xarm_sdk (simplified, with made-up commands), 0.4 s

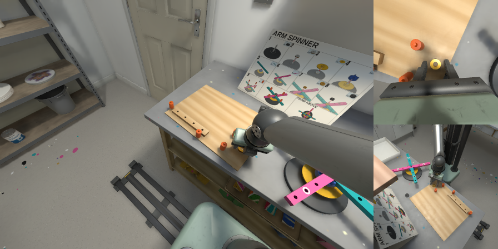R 326 187 26, 27 10 -96, 34 -94 0, 44. Base. Camera -8 196 491, 49 38 -78, 61 -79 0
arm.set_servo_cartesian([325.8, 186.7, 26.0, -179.8, -17.0, 19.8])
arm.set_gripper_position(340)
base.move(0.0, 0.0, 0.0)

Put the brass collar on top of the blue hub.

arm.set_servo_cartesian([325.8, 186.0, 29.4, -179.8, -17.0, 19.8])
arm.set_gripper_position(131)
base.move(0.0, -0.1, 0.0)
